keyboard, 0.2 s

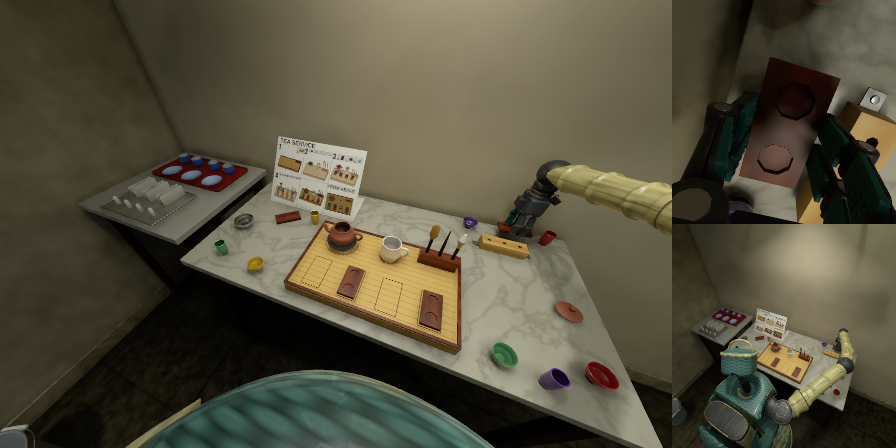R 698 592 639, 0 100 0, -31 0 -95, 54. Base. Camera 654, 0 67 74, 100 0 0

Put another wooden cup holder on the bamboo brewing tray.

> a23 r35 s21 q4 x9
